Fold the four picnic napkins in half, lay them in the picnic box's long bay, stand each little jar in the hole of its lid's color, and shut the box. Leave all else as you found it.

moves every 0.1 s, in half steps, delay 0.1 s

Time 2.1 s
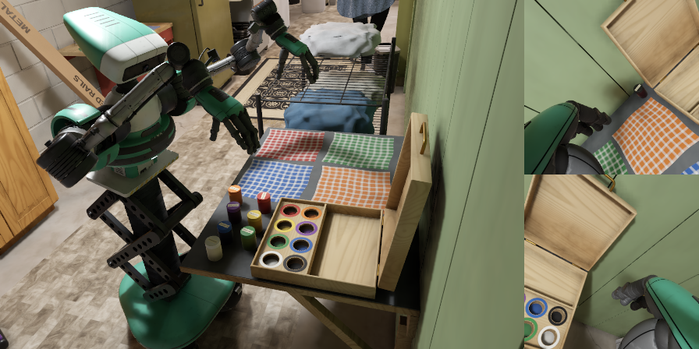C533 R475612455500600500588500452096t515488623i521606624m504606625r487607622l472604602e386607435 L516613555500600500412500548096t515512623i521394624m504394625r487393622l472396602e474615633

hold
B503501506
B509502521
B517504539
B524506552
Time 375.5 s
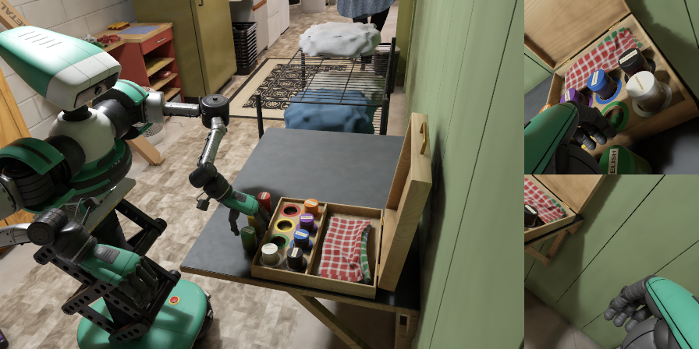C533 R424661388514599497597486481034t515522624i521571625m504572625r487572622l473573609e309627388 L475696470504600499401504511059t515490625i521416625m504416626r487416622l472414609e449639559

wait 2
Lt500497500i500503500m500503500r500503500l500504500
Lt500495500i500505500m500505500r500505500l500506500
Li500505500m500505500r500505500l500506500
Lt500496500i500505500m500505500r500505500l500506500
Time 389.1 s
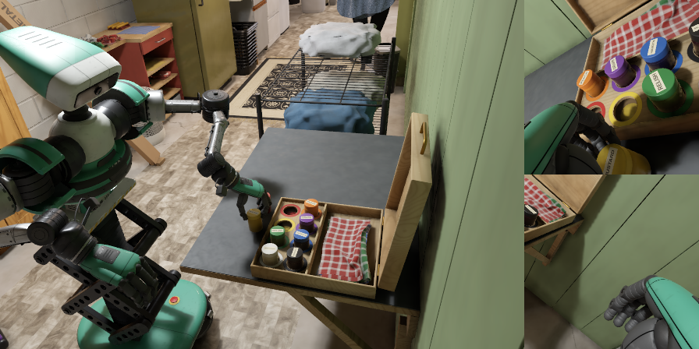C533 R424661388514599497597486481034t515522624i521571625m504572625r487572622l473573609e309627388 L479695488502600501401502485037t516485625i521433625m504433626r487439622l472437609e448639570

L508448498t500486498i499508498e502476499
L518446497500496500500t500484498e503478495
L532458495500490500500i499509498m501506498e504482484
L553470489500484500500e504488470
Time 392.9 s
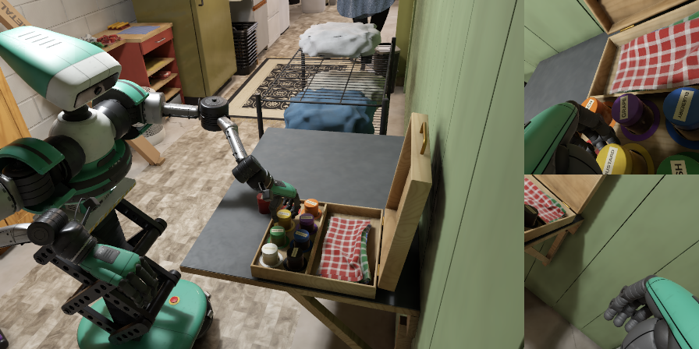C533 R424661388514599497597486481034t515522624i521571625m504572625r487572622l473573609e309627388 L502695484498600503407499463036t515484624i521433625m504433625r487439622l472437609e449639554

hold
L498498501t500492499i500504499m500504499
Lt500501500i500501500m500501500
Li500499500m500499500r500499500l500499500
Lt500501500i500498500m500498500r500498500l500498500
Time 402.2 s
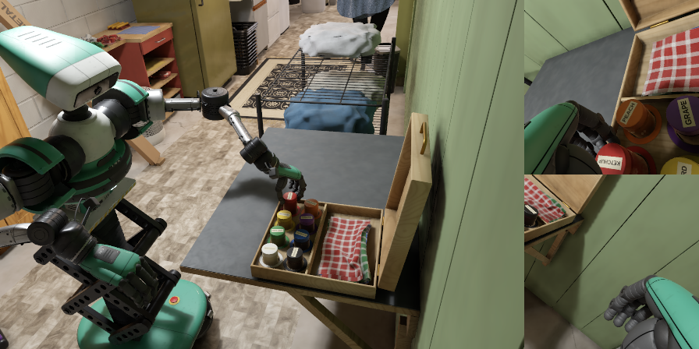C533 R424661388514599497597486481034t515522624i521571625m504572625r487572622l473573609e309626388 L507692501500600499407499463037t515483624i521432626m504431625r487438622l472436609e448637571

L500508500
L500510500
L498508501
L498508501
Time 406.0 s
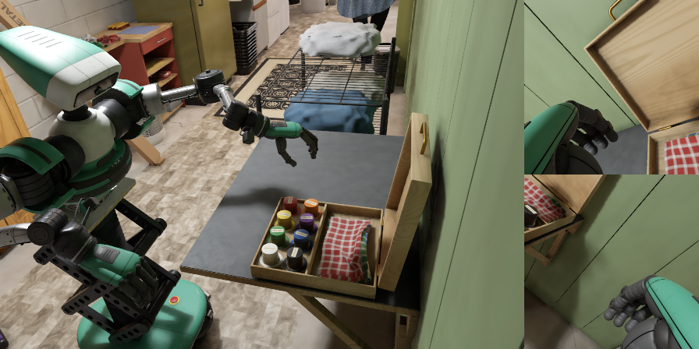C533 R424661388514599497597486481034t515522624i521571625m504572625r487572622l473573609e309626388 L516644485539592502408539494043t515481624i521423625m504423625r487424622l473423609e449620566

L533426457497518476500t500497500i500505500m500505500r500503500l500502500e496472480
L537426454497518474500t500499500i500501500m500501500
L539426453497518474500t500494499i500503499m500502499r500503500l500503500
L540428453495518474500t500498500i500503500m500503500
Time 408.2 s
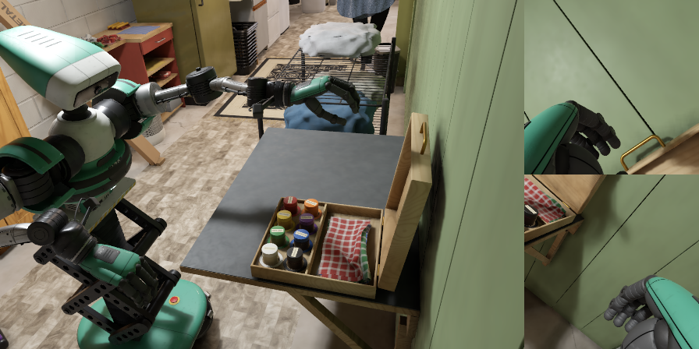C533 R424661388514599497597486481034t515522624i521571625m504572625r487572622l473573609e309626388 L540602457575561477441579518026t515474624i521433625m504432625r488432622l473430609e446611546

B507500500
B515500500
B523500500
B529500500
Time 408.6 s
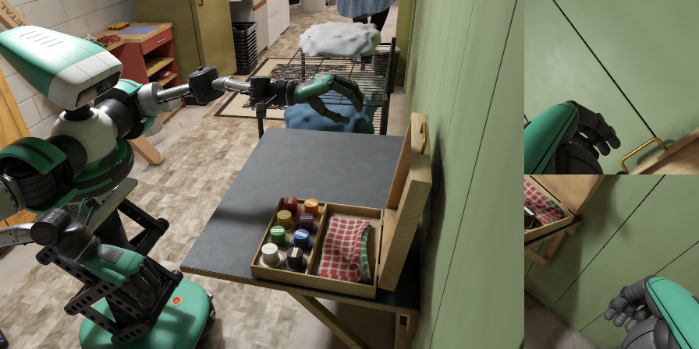C533 R427661387514599497597486481034t515522624i521571625m504572625r487572622l473573609e312626387 L543601456576561477442579518026t515474624i521433625m504432625r488432622l473430609e449611545

B533500500
B536500500
B537501500
B535501500
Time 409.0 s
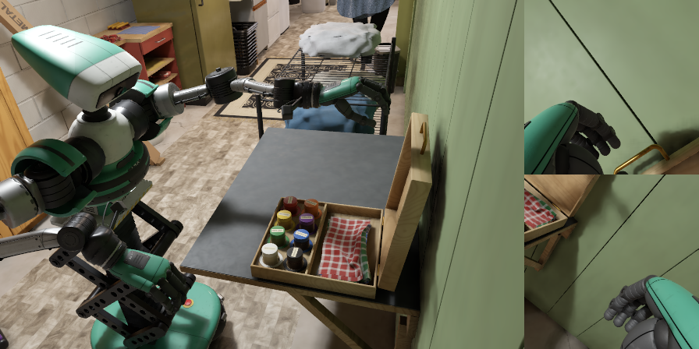C533 R442661383514599497597486481034t515522624i521571625m504572625r487572622l473573609e325626383 L558602452575561477441579518026t515474624i521433625m504432625r488432622l473430609e462611541

B531500500
B526500500
B519500500
B511500500
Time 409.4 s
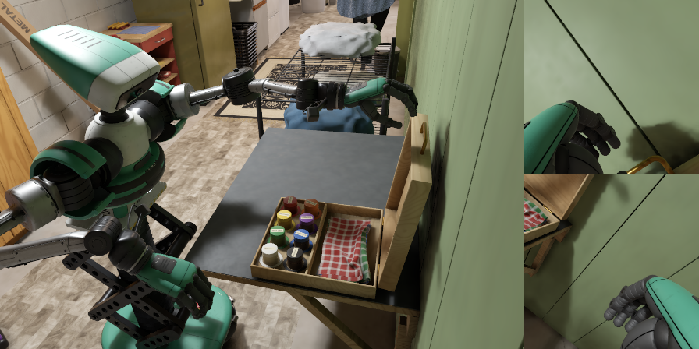C533 R454662380513599497597486481034t515522624i521571625m504572625r487572622l473573609e338626380 L570602449575562477441579518026t515474624i521433625m504432625r488432622l473430609e475611538

hold
hold
hold
hold
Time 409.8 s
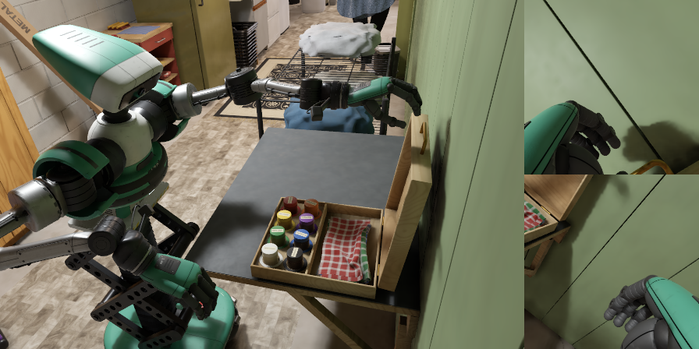C533 R455661379514599497597486481034t515522624i521571625m504572625r487572622l473573609e341626379 L571602449576561477441579518026t515474624i521433625m504432625r488432622l473430609e478611537

hold
hold
hold
hold
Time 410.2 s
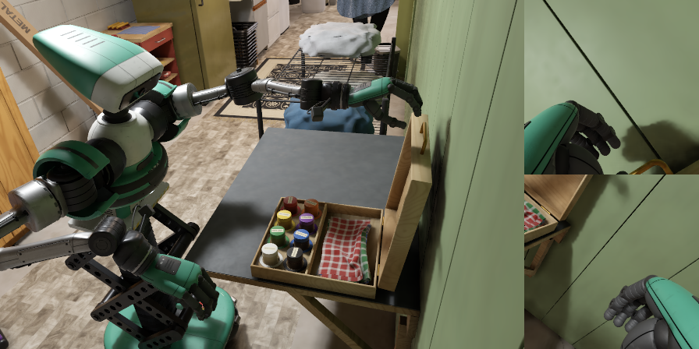C533 R455662379514599497597486481034t515522624i521571625m504572625r487572622l473573609e341626379 L571602448575561477441579518026t515474624i521433625m504432625r488432622l473430609e478611537

L504502499t500499500r500501500l500501500
L510508497t500495499i500503499m500501499r500502500
L515512494t500499500i500501500m500501500l500501500
L517514493t500494499i500503500m500502500l500502500
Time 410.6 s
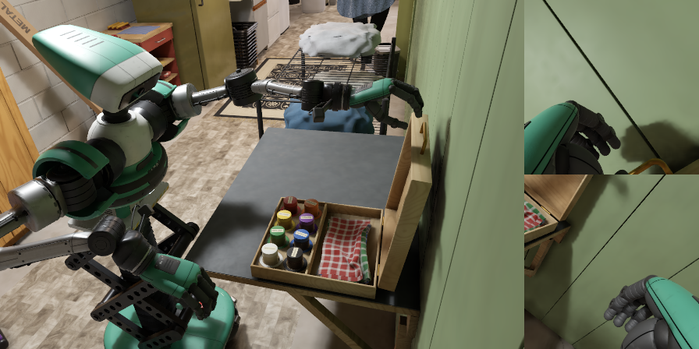C533 R455661379514599497597486481034t515522624i521571625m504572625r487572622l473573609e341626379 L572603448575561477441579518023t515472624i521434625m504433625r488433622l473430609e478611536

L519516493t500501501i500500501m500501501
L519516493t500498500i500501500r500501500
L519516493t501492498i500505499m500503499
L519514494t500499500i500502500m500501500l500501500
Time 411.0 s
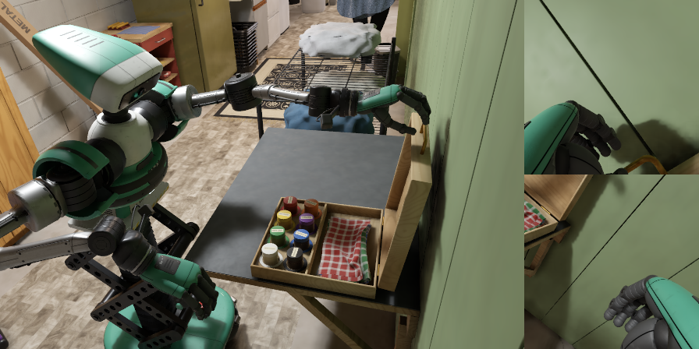C533 R455661379514599497597486481034t515522624i521571625m504572625r487572622l473573609e341626379 L577606446575562477441579518020t515470624i521435625m504434625r488434622l473432609e477613531

L515510494t500497499i500503499m500502499
L513510496t499505502i500498501m500499501r500501500
L513510496m500501500
L514510498
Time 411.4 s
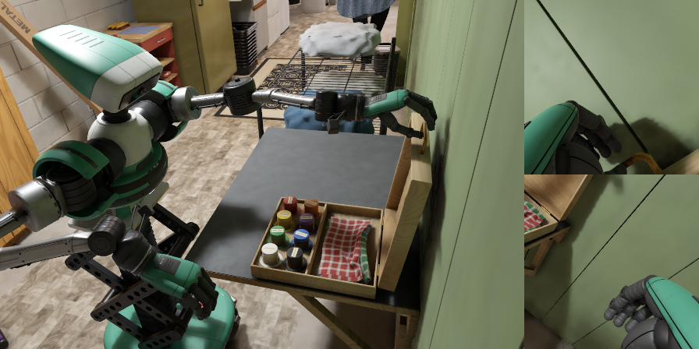C533 R455661379514599497597486481034t515522624i521571625m504572625r487572622l473573609e341626379 L580609445575562477441579518017t515469624i521437625m504435625r488435622l473433609e476615527

L512508497m500501500
L508506498
L503502497
hold
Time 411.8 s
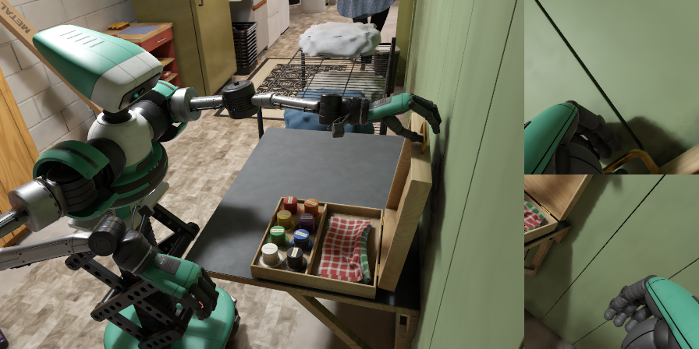C533 R455662379514599497597486481034t515522624i521571625m504572625r487572622l473573609e341626379 L582611445575562477441579518020t515471625i521436626m504436625r488435622l473433609e475616523

hold
hold
L502500501t500499500i500501500r500501500l500501500
L504502499t500498500i500502500r500502500l500503500
L504504499t501494499i500504499m500501500
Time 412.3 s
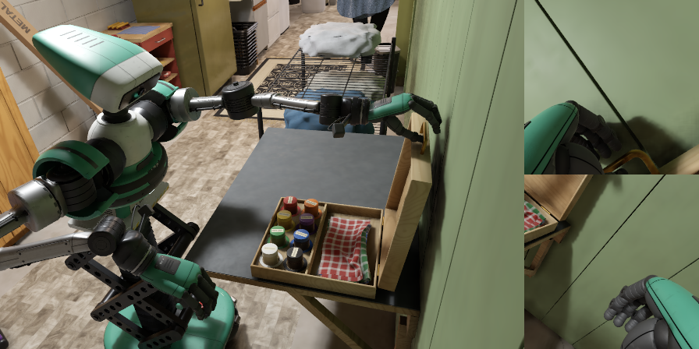C533 R455661379514599497597486481034t515522624i521571625m504572625r487572622l473573609e341626379 L582611445575561477441579518019t515471625i521436626m504436625r488436622l473433609e475616523

L503504497t500496500m500503500r500503500
L504502499t500496499m500501500r500505500l500504500
L502502499t500492497i500504499m500502499r500506500l500505500
Lt501486495i499507498m500502499
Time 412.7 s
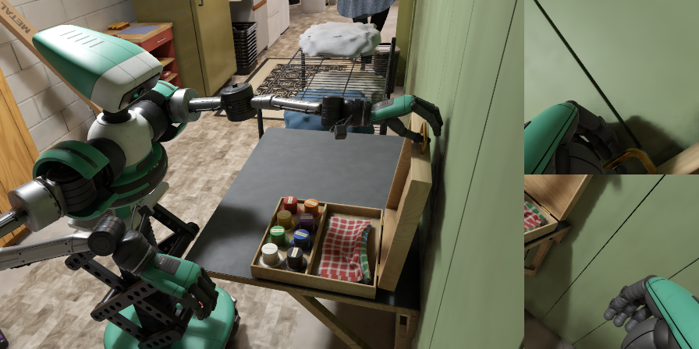C533 R455661379514599497597486481034t515522624i521571625m504572625r487572622l473573609e341626379 L583612444575562477441579518013t515467625i521440625m504438625r488439622l473437609e474616521

L501500502t502481493i499509497m500504498
L501498502l500501500
Lt502485494i500504499m500503499l500501500
Lt501489496i500501500m500501500r500501500l500501500
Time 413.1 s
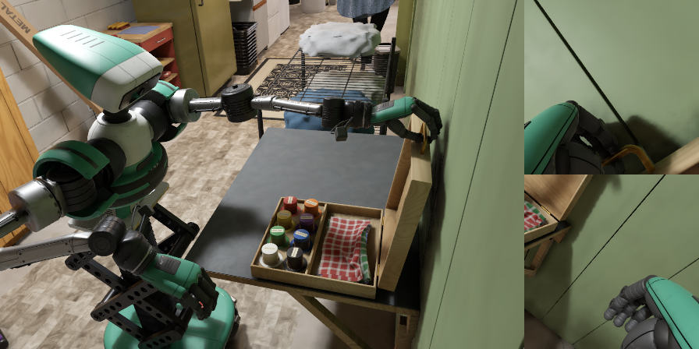C533 R455662379514599497597486481034t515522624i521571625m504572625r487572622l473573609e341626379 L584613444575562477441579518000t516460622i520448622m504442623r488444622l473441609e474617520

Lt501488495i500502499l500501500
L500494500t501486495i500503499l500501500
Lt502485495i500504499m500502500r500501500l500502500
hold
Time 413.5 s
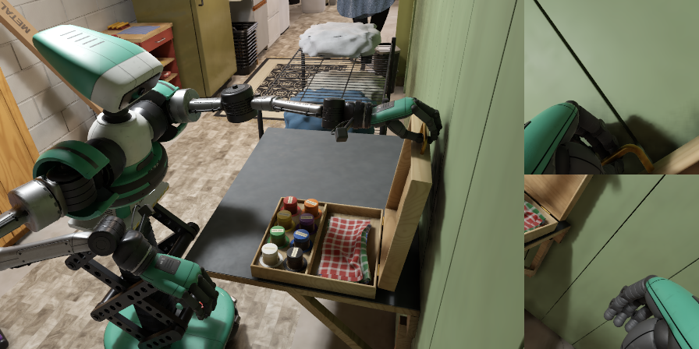C533 R455661379514599497597486481034t515522624i521571625m504572625r487572622l473573609e341626379 L584613444575562477441579518000t515459622i520448623m504443623r488444622l473442609e474617520

Lt502485494r500501500
Lt502484494i500505499m500502500r500502500l500501500
Li500505498l500501500
Ll500501500
Lr500501500l500502500
Lt502486495i499504499
Lt501487495i500503499l500501500
Lt501488495i500503499
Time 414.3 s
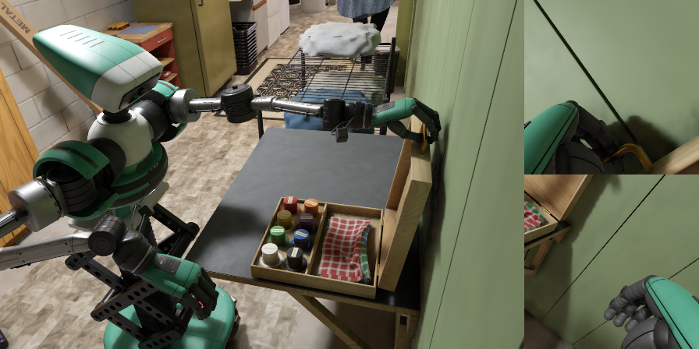C533 R455661379514599497597486481034t515522624i521571625m504572625r487572622l473573609e341626379 L584613444575561477441579518000t515459623i521449624m504446623r488448622l472446609e474617520

Lt501489496r500501500
Lt501490496i500502499m500499500
hold
L496494501
L494496502t501488496
L493498504t502487495i499503499m500501500
L489498505t502487495i499504499
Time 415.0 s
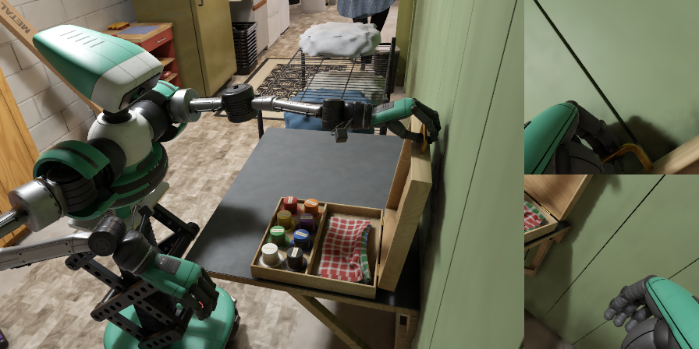C533 R455662379514599497597486481034t515522624i521571625m504572625r487572622l473573609e341626379 L584613444575561477441579518000t515458622i521448624m504445623r488448622l472446609e474617521

L483496507501500502500t501490497i499504499
L479494506l500501500
L475494507501500502500t501492497i500504498m500499500
L472494510501500502500t501493498i500503499m500499501r500501500e510490541
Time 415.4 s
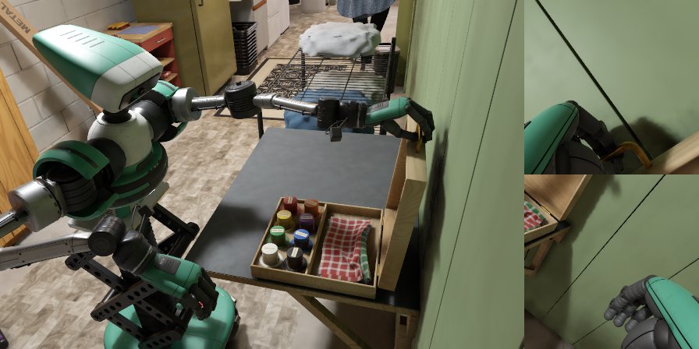C533 R455662379514599497597486481034t515522624i521571625m504572625r487572622l473573609e341626379 L580613445575562477441579518000t515457623i520448624m504446623r488448622l472445610e476617526

L466496512t501495499i500502500e510488543
L464496513501500504500t501496499
L460496514t501497499i500502499
L458498514501500504500t501498499i500502499r500501500
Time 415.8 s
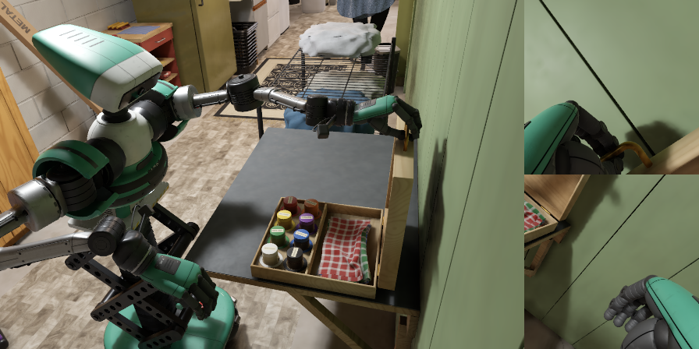C533 R455661379514599497597486481034t515522624i521571625m504572625r487572622l473573609e341626379 L573612447574563477440578518000t515458623i521447625m504445624r488449622l472446610e478615535

L458498512501500504500t501499500i500501500
L460500512501500504500t501500500m500499500
L458502512501500504500i500500501
L458502512t500501500m500499501e501492531
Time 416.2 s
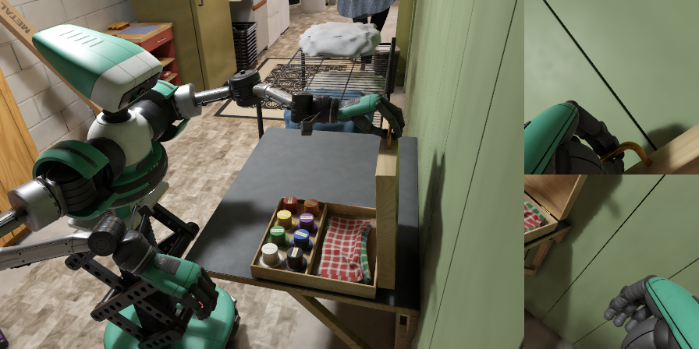C533 R455662379514599497597486481034t515522624i521571625m504572625r487572622l473573609e341626379 L564612450573564478439577519000t515459624i521447625m504445624r488450622l472446610e479615543

L458504514501500504500i500498500r500494500l500496500e500490529
L460504514t500502500
L460506512501500504500t500503501i500498500
L460504512t500502501r500498500
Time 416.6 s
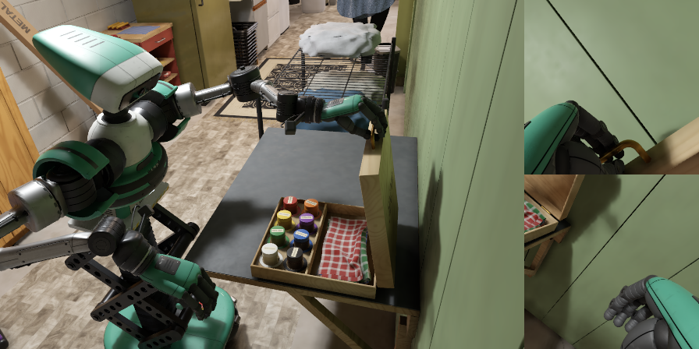C533 R455662379514599497597486481034t515522624i521571625m504572625r487572622l473573609e341626379 L555613453572566478437575519001t515460624i521446625m504444625r488445622l472442610e479614550

L460506514501500504500i500499500
L464508511
L471508508t500501500
L481506506501500502500e498496513
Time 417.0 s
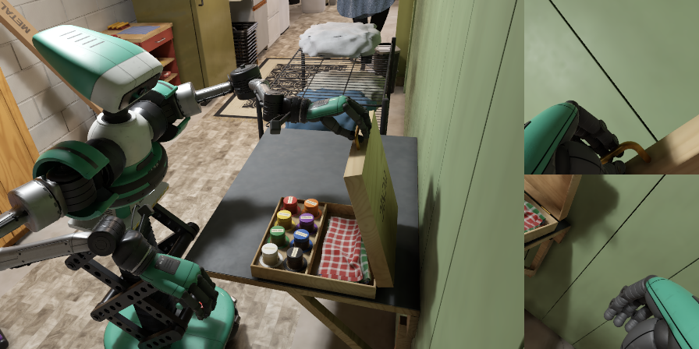C533 R455661379514599497597486481034t515522624i521571625m504572625r487572622l473573609e341626379 L547615455571567478436574520002t515461624i521444625m504444625r488444622l472442610e479614554

L490504503e498494507
hold
Lt500502501
L500500500
hold
L494502502
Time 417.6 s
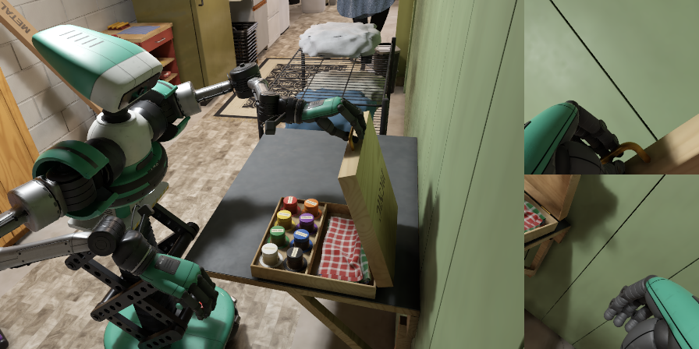C533 R455661379514599497597486481034t515522624i521571625m504572625r487572622l473573609e341626379 L545615456571567478435574520002t515461624i521444625m504444625r488444622l472442610e479613556

L487506504501500502500t500503500
L476510509
L468512511501500502500t501504501
L462516513501500504500
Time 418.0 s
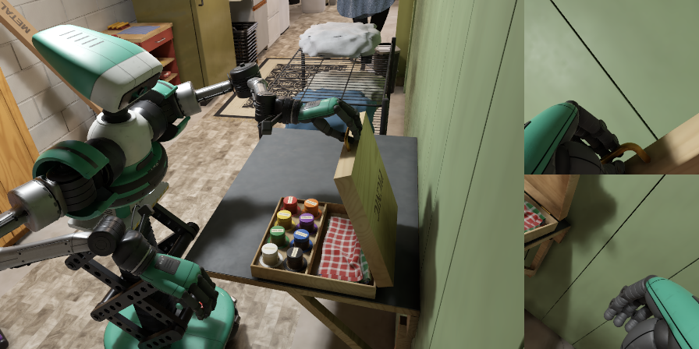C533 R455661379514599497597486481034t515522624i521571625m504572625r487572622l473573609e341626379 L542616457570568478435573520002t515461624i521444626m504444625r488444622l472442610e479614557

L458518512e497496518
L456522513501500504500
L456522513t500504501
L456524513501500504500t500504501
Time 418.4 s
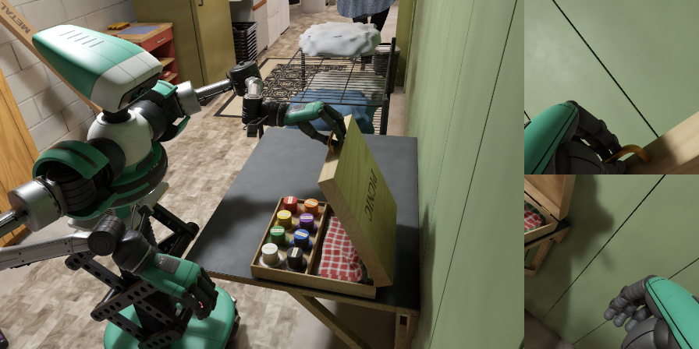C533 R455661379514599497597486481034t515522624i521571625m504572625r487572622l473573609e341626379 L533620460569569478434572520002t515461624i521444626m504444625r488444622l472442610e478614561

L458526512503500503500t500504501
L460526512504500505500t500504501
L460526512
L460528514501498504500e498502509
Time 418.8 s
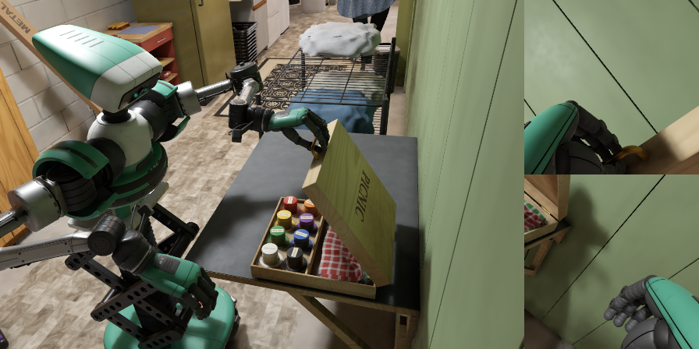C533 R455661379514599497597486481034t515522624i521571625m504572625r487572622l473573609e341626379 L524625463567571479432571521004t515463624i521444626m504444625r488444622l472442610e478616564

L460530514501500504500e498502507
L462530511501500504500t500501500e500506506
L464532511501500504500t500499500e500508508
L464532513501500504500
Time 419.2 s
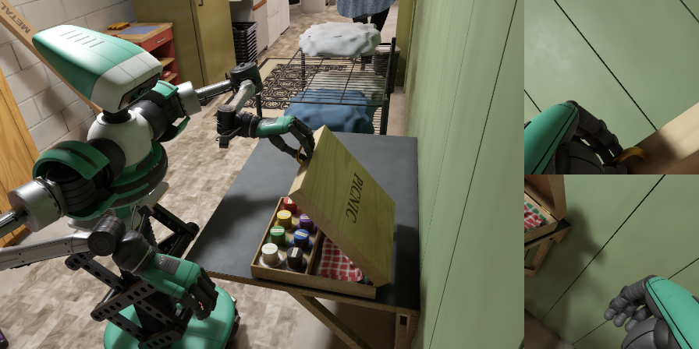C533 R455662379514599497597486481034t515522624i521571625m504572625r487572622l473573609e341626379 L515631465566572480431569522007t515466625i521444626m504444625r488444622l472442610e478617566

L462532513501500504500t500497500
L464534511t500497499
L465534510501498504500t500496499
L465536510t500496499
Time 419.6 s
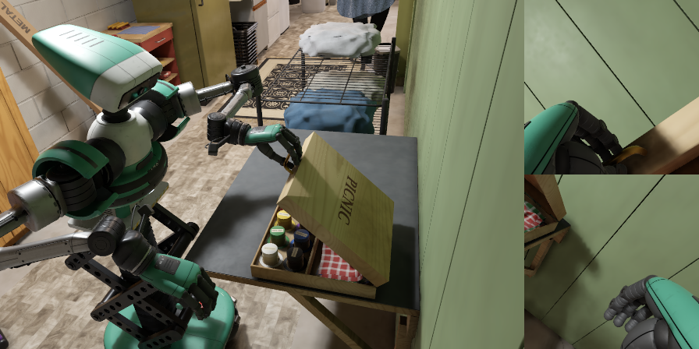C533 R455661379514599497597486481034t515522624i521571625m504572625r487572622l473573609e341626379 L507638468564574480429567522006t515465625i521444625m504444625r488444622l472442610e478619568

L467536509501500504500
L467538509t500496499e501508498
L470538511503500503500t501496499
L471540508503500503500
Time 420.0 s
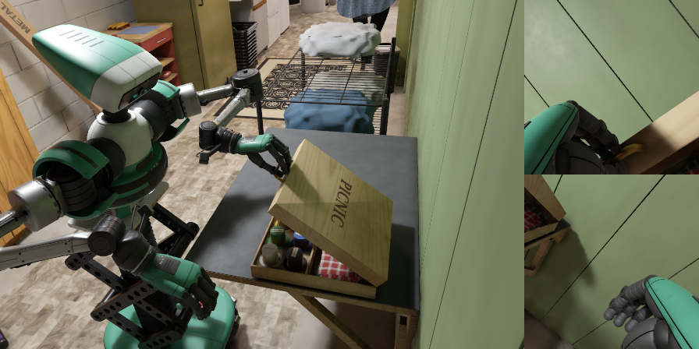C533 R455661379514599497597486481034t515522624i521571625m504572625r487572622l473573609e341626379 L500646470563575480428566522004t515463625i521444625m504444625r488444622l472442610e478622567

L471540508501500504500
L471542508501500504500t500497499
L473542508501500504500
L475542507e502514491
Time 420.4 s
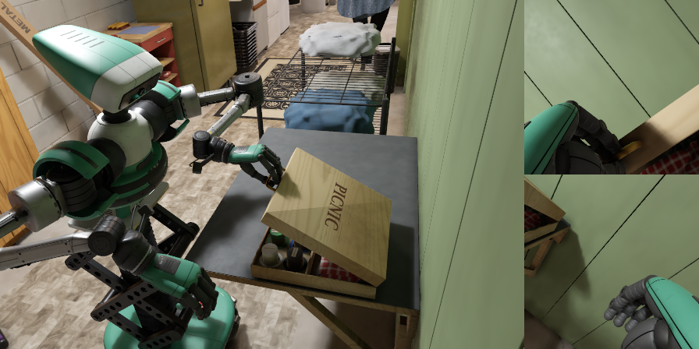C533 R455661379514599497597486481034t515522624i521571625m504572625r487572622l473573609e341626379 L494655472561577481426564523003t515462624i521444625m504444625r488444622l472442610e479626566

L478542509501500504500e500514492
L478544509t500499499e502516491
L477546507501500504500
L479546506
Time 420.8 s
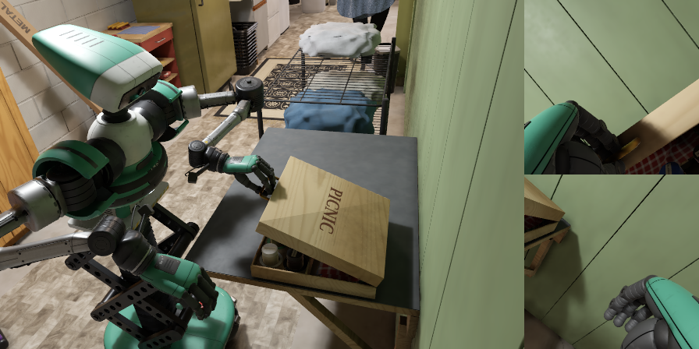C533 R455661379514599497597486481034t515522624i521571625m504572625r487572622l473573609e341626379 L489664474559578481425562523002t515461624i521444625m504444625r488444622l472442610e479629565

L481544506501500504500
L481546507t500498500
L483546507503500503500e499520490
L487544504t500498500e499516490
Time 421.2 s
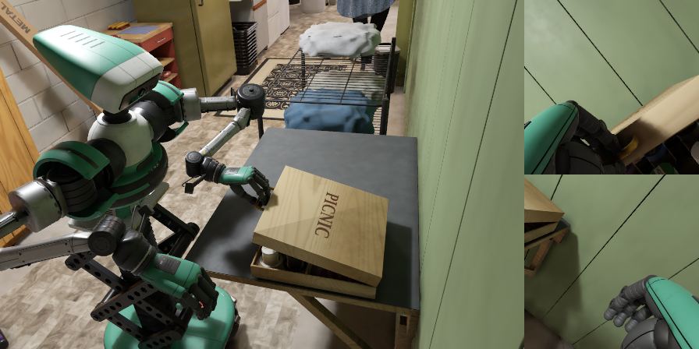C533 R455661379514599497597486481034t515522624i521571625m504572625r487572622l473573609e341626379 L485674475558580482424560523003t515462624i521444625m504444625r488444622l472442610e480635563

L488540503501500502500e500516492
L491536505501500502500
L493534504501500504500
L494528502
